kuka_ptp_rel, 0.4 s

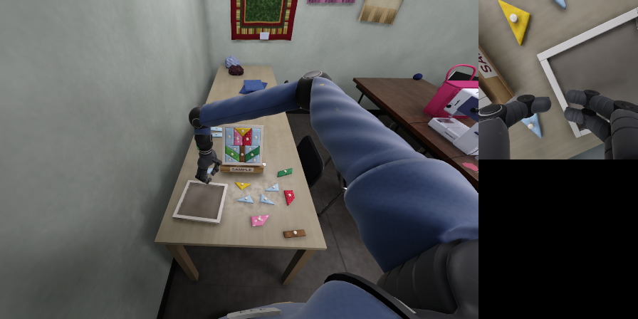R joints 89 23 -108 91 -72 -1 30, 786 -67 76, -1 -1 -100, -61 79 0, 20, tips 0 -22 159, 15 20 160, -15 20 160. Torso joints 763. Base. Head -17 43. Camera 137 -29 808, 69 -21 -69, -30 -96 0

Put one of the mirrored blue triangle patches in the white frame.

PTP_REL {A1 -0.17, A2 -6.27, A3 -1.17, A4 -16.73, A5 0.76, A6 5.42, A7 -12.57}
SET_torso({t1 2.4})
